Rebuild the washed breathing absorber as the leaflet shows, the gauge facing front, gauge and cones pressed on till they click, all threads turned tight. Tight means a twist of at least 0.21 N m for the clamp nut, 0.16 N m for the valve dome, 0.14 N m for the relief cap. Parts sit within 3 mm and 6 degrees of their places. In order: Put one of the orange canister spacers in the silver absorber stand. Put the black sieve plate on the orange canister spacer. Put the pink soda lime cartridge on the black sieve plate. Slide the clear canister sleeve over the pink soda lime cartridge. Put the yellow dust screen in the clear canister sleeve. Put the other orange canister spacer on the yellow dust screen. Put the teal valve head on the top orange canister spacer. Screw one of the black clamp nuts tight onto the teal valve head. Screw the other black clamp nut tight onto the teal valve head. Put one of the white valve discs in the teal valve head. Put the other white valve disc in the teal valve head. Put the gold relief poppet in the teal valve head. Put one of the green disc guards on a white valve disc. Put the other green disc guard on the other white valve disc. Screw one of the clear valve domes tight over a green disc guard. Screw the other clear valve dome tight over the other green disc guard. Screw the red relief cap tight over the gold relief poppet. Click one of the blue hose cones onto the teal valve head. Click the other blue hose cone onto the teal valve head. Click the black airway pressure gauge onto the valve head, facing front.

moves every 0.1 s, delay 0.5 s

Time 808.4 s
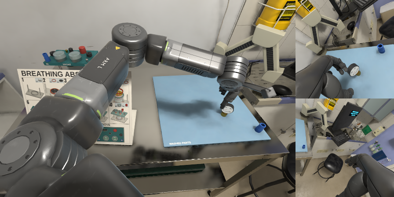C545 R633520233500600500567500574096t515488623i521606624m504606625r487607622l472604602e617534169 L584609346500600501426500432045t515483625i524423625m506423625r490460566l478460560e489547345 E541545

L534512486500505499500
L524519490500503499500
L512521495e515522485
L503517499e505522493
L499510501e501515497
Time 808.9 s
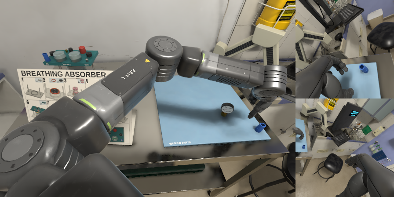C545 R633520233500600500567500574096t515488623i521606624m504606625r487607622l472604602e617534169 L609612334500600500417500444045t515483625i524423625m506423625r490460566l478460560e511552333 E541545

hold
hold
hold
hold
L498506501500501500500t500495500i500502500m500503500e501508498
